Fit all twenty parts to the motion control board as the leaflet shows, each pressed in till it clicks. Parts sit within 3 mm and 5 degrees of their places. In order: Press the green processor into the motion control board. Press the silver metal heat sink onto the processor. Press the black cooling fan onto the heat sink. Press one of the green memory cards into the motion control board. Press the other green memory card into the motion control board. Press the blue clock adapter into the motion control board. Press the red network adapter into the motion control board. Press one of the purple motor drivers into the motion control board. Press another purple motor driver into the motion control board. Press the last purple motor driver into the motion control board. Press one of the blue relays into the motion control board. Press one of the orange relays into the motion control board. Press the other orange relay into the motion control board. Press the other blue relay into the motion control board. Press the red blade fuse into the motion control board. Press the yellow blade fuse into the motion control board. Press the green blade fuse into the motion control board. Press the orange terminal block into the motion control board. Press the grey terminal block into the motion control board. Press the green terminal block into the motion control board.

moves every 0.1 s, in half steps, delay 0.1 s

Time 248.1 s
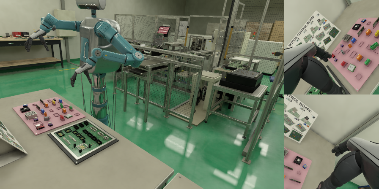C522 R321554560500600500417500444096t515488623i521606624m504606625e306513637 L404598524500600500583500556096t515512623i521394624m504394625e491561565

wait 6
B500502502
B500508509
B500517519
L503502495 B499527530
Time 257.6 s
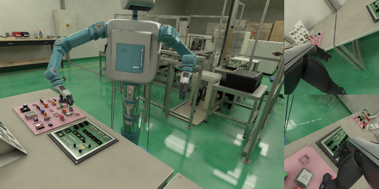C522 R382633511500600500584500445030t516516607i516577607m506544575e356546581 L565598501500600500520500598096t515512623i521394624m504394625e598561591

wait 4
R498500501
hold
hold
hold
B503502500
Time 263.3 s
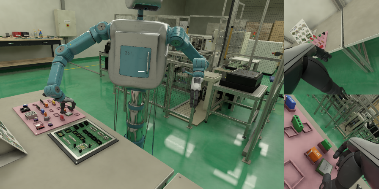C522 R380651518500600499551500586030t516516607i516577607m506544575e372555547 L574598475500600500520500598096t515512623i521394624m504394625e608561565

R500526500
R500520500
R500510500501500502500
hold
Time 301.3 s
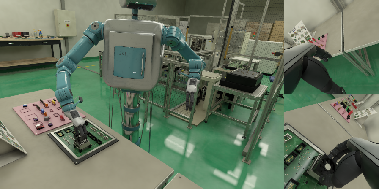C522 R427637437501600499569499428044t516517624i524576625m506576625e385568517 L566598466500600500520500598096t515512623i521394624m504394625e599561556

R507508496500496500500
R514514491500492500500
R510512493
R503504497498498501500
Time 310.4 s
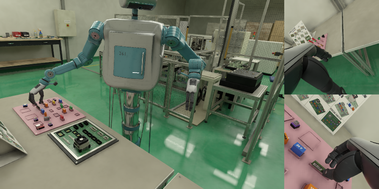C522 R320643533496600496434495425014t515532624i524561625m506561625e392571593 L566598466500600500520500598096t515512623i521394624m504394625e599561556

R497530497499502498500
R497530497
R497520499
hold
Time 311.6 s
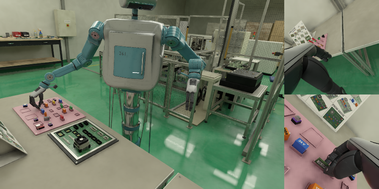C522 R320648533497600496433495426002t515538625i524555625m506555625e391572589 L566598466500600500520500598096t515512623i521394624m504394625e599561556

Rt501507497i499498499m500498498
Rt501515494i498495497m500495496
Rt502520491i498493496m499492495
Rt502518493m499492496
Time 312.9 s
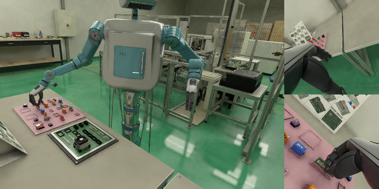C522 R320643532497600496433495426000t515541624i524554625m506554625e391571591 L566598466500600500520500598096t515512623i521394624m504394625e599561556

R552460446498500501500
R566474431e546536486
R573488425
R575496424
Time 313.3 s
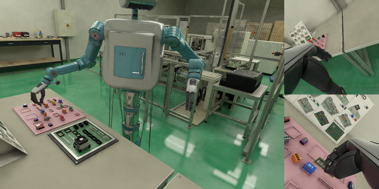C522 R330637523496600496433494426000t515541624i524554625m506554625e398575592 L566598466500600500520500598096t515512623i521394624m504394625e599561556

R575500424
R575500424
R577500423500498500500
R577500423e537526457
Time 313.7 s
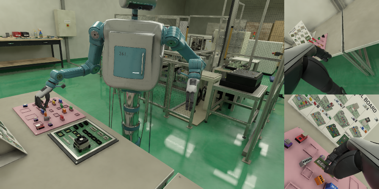C522 R348636504496600496433494426000t515541624i524554625m506554625e407583583 L566598466500600500520500598096t515512623i521394624m504394625e599561556

R575500424e515514468
R575500424e505510469
R575500424498498501500e498508467
R575500424e493508464
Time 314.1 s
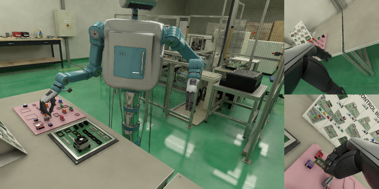C522 R364636488496600495434494425000t515541624i524554625m506554625e412587575 L566598466500600500520500598096t515512623i521394624m504394625e599561556

R575500424e491508457
R575502424e496510449
R575500424t502516494i497491496e499510444
R575500424497498499500e498508440
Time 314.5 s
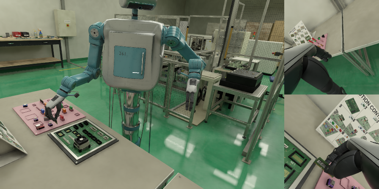C522 R380636471496600495434493425000t515541624i524554625m506554625e411589566 L566598466500600500520500598096t515512623i521394624m504394625e599561556

R575500424e500504435
R575504424e497500430
R573510427e492496427
R562522436e498494434
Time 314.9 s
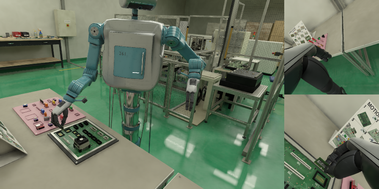C522 R396637455496600494434493425000t515541624i523554625m506554625e411590552 L566598466500600500520500598096t515512623i521394624m504394625e599561556

R550532451e502494445
R531536471e500496466
R512534490e493496483
R501522497e492496494
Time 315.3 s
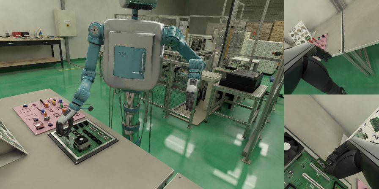C522 R405644446496600494434493425000t515541624i523554625m506554625e411589540 L566598466500600500520500598096t515512623i521394624m504394625e599561556

Re496498499
hold
hold
R499502503501500502500
R499504503501500504500
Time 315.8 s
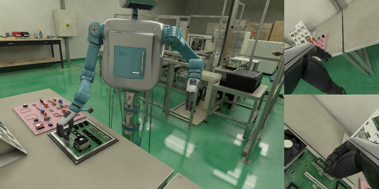C522 R405646446496600494435493425000t515541624i523554625m506554625e410589539 L566598466500600500520500598096t515512623i521394624m504394625e599561556

R499506503
R500508500
R500508500
R500508500
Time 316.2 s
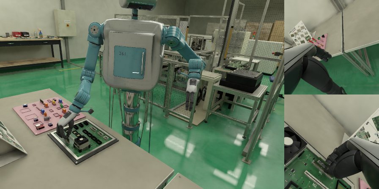C522 R404647446495600494435492425000t515541624i523554625m506554625e410589539 L566598466500600500520500598096t515512623i521394624m504394625e599561556

hold
hold
hold
R500504500t502525489i498487495m499488494
R501508502t504532484i497484493m499485492
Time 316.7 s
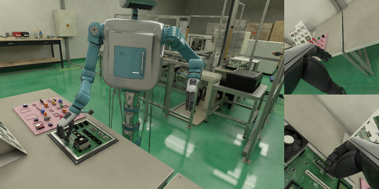C522 R404648446495600494435492425000t515541624i523554625m506554625e411589539 L566598466500600500520500598096t515512623i521394624m504394625e599561556

R501514502t504532483i497484492m499484491
R501520504
R501528504e497500499
R504532505e492498496
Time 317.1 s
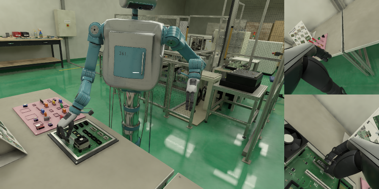C522 R404648446494600493434491425000t516541624i528552624m506552624e411589539 L566598467500600500520500598096t515512623i521394624m504394625e599561556

R504532505t504534482i492487494
R504530505
R503518503
R501506504
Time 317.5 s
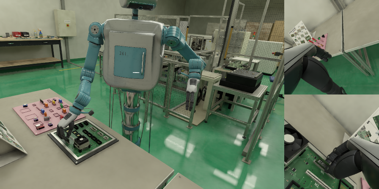C522 R404649446494600493435491425000t515541623i524553625m506553624e409588539 L566598467500600500520500598096t515512623i521394624m504394625e599561556

R501498502t505532483i496484493
R500490500
R500490500
hold
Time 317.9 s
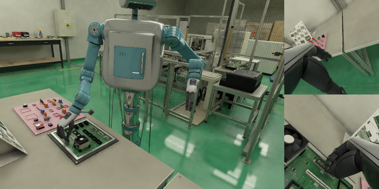C522 R405648446495600495435493425000t515541624i523554625m506553625e409589539 L566598466500600500520500598096t515512623i521394624m504394625e599561556

hold
hold
R498502501
R500504500t503525488i498488494m499488493
R500504500t501509497i499496498m500496498
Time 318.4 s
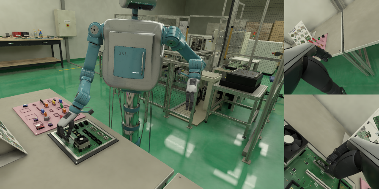C522 R404648446495600494435492425000t515541624i523554625m506553625e409588539 L566598466500600500520500598096t515512623i521394624m504394625e599561556

Rt500499500i500501500m501500500
Rt500499500i499501500m501501500
Rt500499500i500502500m500502500
Rt500499500i500502500m500502500
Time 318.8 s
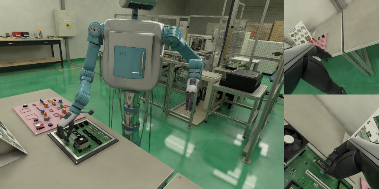C522 R404648446495600494435492425002t514539624i523556625m505555625e409588539 L566598466500600500520500598096t515512623i521394624m504394625e599561556

Rt500496500i500504500m500505500
Rt501494500i500504500
Rt501495500m501503500
Ri501502500
R500498500
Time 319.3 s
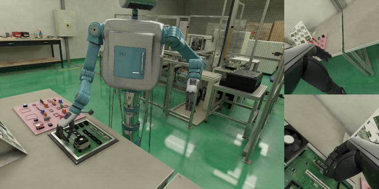C522 R404648446495600494435492425012t515534624i523560625m506560625e409588539 L566598466500600500520500598096t515512623i521394624m504394625e599561556

R500482500m500501500
R498462501
R500444500
R500438500
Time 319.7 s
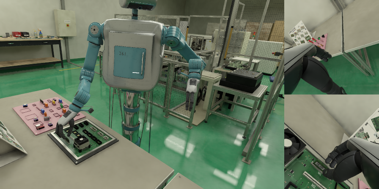C522 R404644446495600494435492425013t515533624i524561625m506561625e409588540 L566598466500600500520500598096t515512623i521394624m504394625e599561556

R500448500
R500464500
R500480500
hold
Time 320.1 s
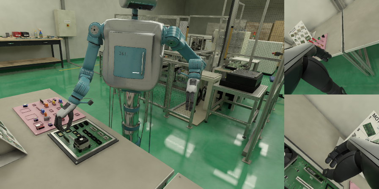C522 R404633446495600494435492425014t515533624i524561625m506561625e407588540 L566598466500600500520500598096t515512623i521394624m504394625e599561556

hold
hold
B498497500
B493488500
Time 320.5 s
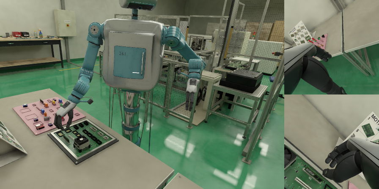C522 R404632446495600494435492425014t515533624i524561625m506561625e407588540 L566598466500600500520500598096t515512623i521394624m504394625e599561556

B486476500
B479465500
B474457501
B471452501
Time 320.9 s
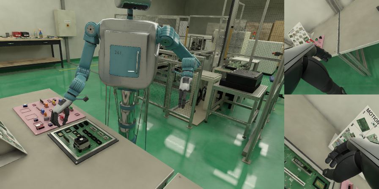C522 R394632456494600495435492425014t515533624i524561625m506561625e399588547 L556598476500600500520500598096t515512623i521394624m504394625e591561563

B470450500
B471452500
B474458501
B479466501
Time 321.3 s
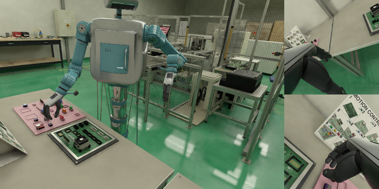C522 R375632473495600494435492425014t515533624i524561625m506561625e380588564 L537598494500600500520500598096t515512623i521394624m504394625e572561581

B486477500
B494489500
hold
hold
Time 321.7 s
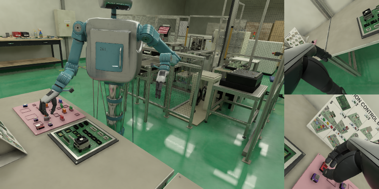C522 R368632480495600494435492424014t515533624i524561625m506561625e370588573 L529598501500600500520500598096t515512623i521394624m504394625e563561590

hold
hold
hold
hold
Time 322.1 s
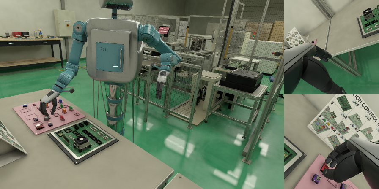C522 R369632480495600494435492424014t515533624i524561625m506561625e371588573 L530598500500600500520500598096t515512623i521394624m504394625e563561589

hold
R487500519
R472502538
R456506560
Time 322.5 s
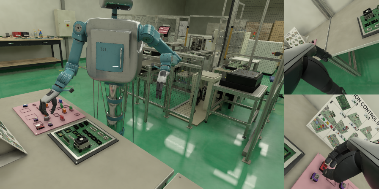C522 R368632481495600494435492424014t515533624i524561625m506561625e370588574 L530598500500600500520500598096t515512623i521394624m504394625e563561590

R448506575502502499500
R442506583
R439506586
R439506586500502500500
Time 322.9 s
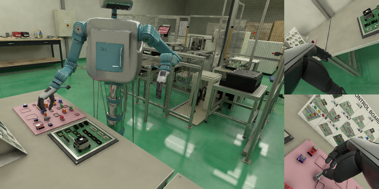C522 R355633498495600495434493425014t515533624i524561625m506561625e362587589 L530598500500600500520500598096t515512623i521394624m504394625e563561590

R439506586e455462583
R439508586501502497500
R439508586
R439506584502502499500
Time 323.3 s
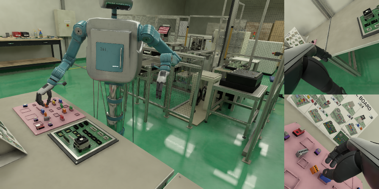C522 R342635517496600495433494426014t515533624i524561625m506561625e353579608 L530598500500600500520500598096t515512623i521394624m504394625e563561590

R439506586
R439506586500502500500
R439506586500502500500
R439508586e483438553
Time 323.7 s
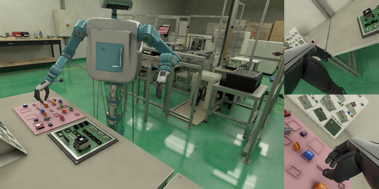C522 R331636533496600495433494426014t515533624i524561625m506561625e348567624 L530598500500600500520500598096t515512623i521394624m504394625e563561590

R440510584502502499500
R446516576
R455520563
R470524543
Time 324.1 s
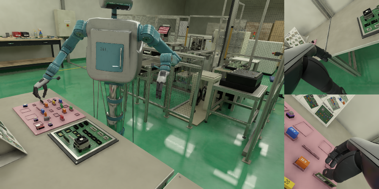C522 R317639552497600496432495427014t515533624i524561625m506561625e345555634 L530598500500600500520500598096t515512623i521394624m504394625e563561590

R483524526
R491516511
R497506503
hold
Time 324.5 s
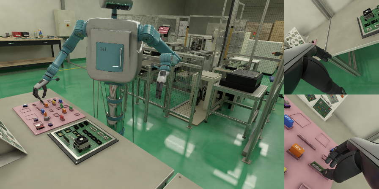C522 R314642557496600496432495427014t515533624i524561625m506561625e346554635 L530598500500600500520500598096t515512623i521394624m504394625e563561590

hold
R502516499
R501532497
R501530497500498500500
R499520498
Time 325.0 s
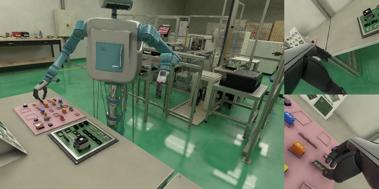C522 R314646557497600496432495427014t515533624i524561625m506561625e347557634 L530598500500600500520500598096t515512623i521394624m504394625e563561590

R501510502
hold
R500500500
Rt500502500i500498500m500497500
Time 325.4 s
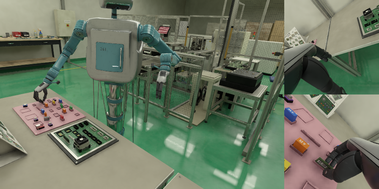C522 R314648557496600496432495426014t515533624i524561625m506561625e348558633 L530598500500600500520500598096t515512623i521394624m504394625e563561590

Rt500504500i500496500m500495500
Ri500496500m500495500
Rt500504500i500496500m500495500
Rt500504500i500496500m500495500
Ri500496500m500495500
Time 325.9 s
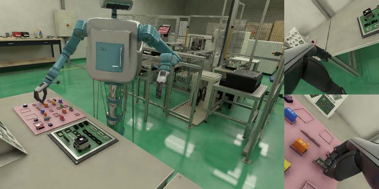C522 R314648557496600496432495426005t515537624i524557625m506556625e348559633 L530598500500600500520500598096t515512623i521394624m504394625e563561590

Rt500499500i500495500m500499500
Rt500503499i499499500m500498499
Rt501511496i499497498m499495497
Rt502518494i498495497m499492496
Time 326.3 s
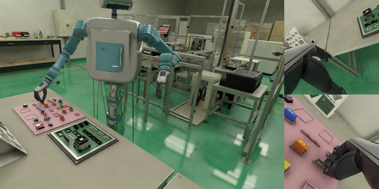C522 R314648557496600496432495426002t515537624i524553626m506553626e348558633 L530598500500600500520500598096t515512623i521394624m504394625e563561590

Rt502518493i498493497m499491495
hold
hold
R500494500
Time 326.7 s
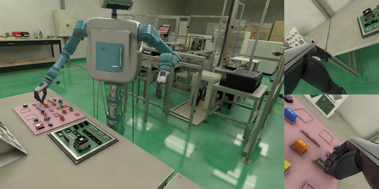C522 R314648557496600496433495426000t515540624i523553625m506553625e348559633 L530598500500600500520500598096t515512623i521394624m504394625e563561590

R500484500
R500472500
R500462500
R500450500
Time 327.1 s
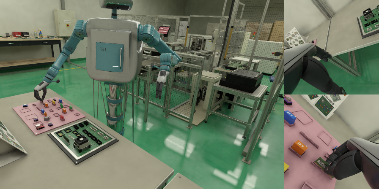C522 R314645557497600496432495426000t516540624i523554625m506553625e347556634 L530598500500600500520500598096t515512623i521394624m504394625e563561590

R500442500e480454515
R500448500e483458514
R502462499e488470508
R502480499t501515494
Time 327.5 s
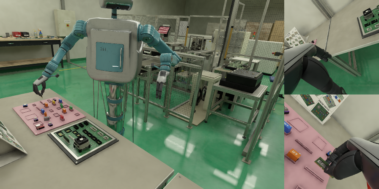C522 R314634557496600496432495427000t516540624i523554625m506553625e344548637 L530598500500600500520500598096t515512623i521394624m504394625e563561590

hold
hold
hold
B502504500
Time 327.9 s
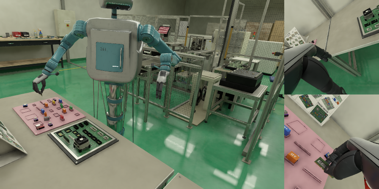C522 R314632557496600496432495426000t515540624i523554625m506553625e343546638 L530598500500600500520500598096t515512623i521394624m504394625e563561590

B509514500
R501498497 B517527500
B523537499
B525542499
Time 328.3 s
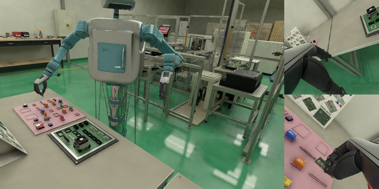C522 R318632553497600496432495426000t515540624i523554625m506553625e348546633 L534597496500600500520500598096t515512623i521394624m504394625e568561585

B525541499
B521534500
B513522500
hold
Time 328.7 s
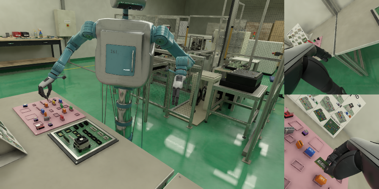C522 R336631537496600497432495427000t515540624i523554625m506553625e363546619 L552598479500600500520500598096t515512623i521394624m504394625e583561570

hold
hold
hold
hold
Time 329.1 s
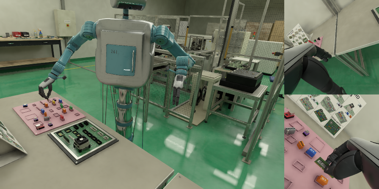C522 R335632537497600496432495427000t515540624i523554625m506553625e365546618 L551598480500600500520500598096t515512623i521394624m504394625e585561569

Rt500515494
hold
hold
hold
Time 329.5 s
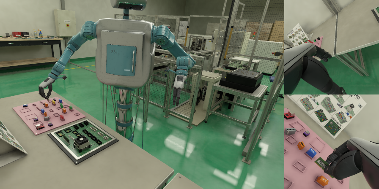C522 R336632537496600496432495427000t515540624i523554625m506553625e365546618 L552598480500600500520500598096t515512623i521394624m504394625e585561569

R503500497
R515500483
R529500466
R546502446
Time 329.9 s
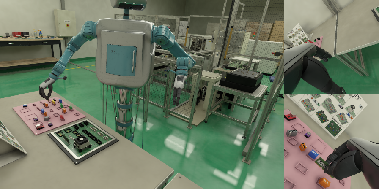C522 R338632535496600496432495427000t515540624i523554625m506553625e365547617 L552598480500600500520500598096t515512623i521394624m504394625e585561569

R560502431
R568502422
R570502421e508562445
R570502421
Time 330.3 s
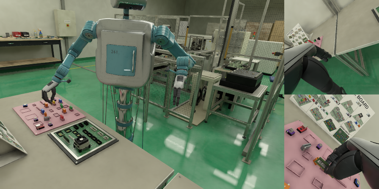C522 R351632520496600496432495427000t515540624i523554625m506553625e367558610 L552598480500600500520500598096t515512623i521394624m504394625e585561569

R570502421
R571502419
R571502419502498499500
R569502420
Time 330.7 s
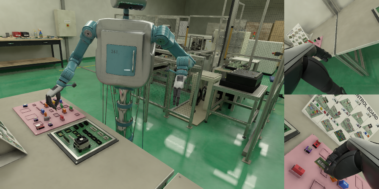C522 R366633503496600497432495427000t515540624i523554625m506553625e372573596 L552598480500600500520500598096t515512623i521394624m504394625e585561569

R569502420
R570502421e542542420
R570502421
R570502421
